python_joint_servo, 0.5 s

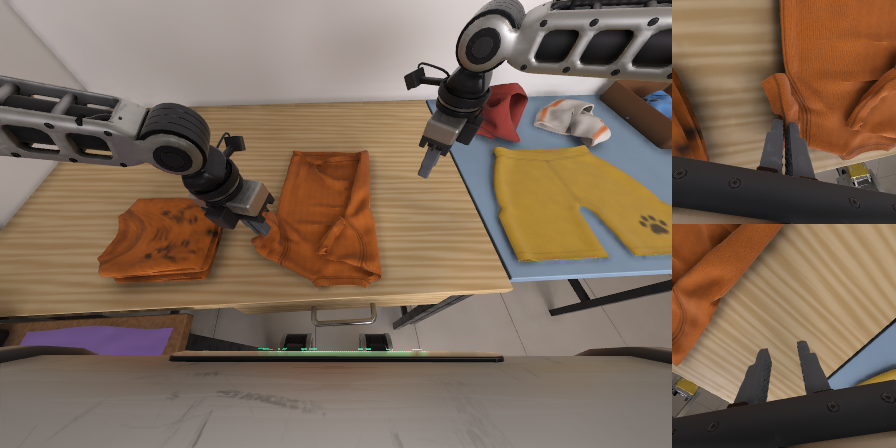R joints 102 44 -106 103 96 -80 2, 447 -185 913, 1 0 -100, 83 -56 0, 31. L joints 104 51 -120 130 85 -60 61, 332 146 860, 3 -17 -98, -29 -94 16, 5. Torso joints 374. Base. Head 0 58. Camera 109 0 1232, 53 0 -85, 0 -100 0
right.servo_j([1.774, 0.762, -1.855, 1.790, 1.680, -1.396, 0.027])
right.gripper.move(0.031)
left.servo_j([1.815, 0.882, -2.094, 2.263, 1.486, -1.041, 1.062])
left.gripper.move(0.005)
torso.move(0.374)
base.move(0.000, 0.000, 0.000)
head.move(0.002, 1.014)

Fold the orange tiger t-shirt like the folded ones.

left.servo_j([1.885, 0.661, -2.005, 2.233, 1.595, -1.195, 1.358])
left.gripper.move(0.007)
head.move(0.002, 1.012)
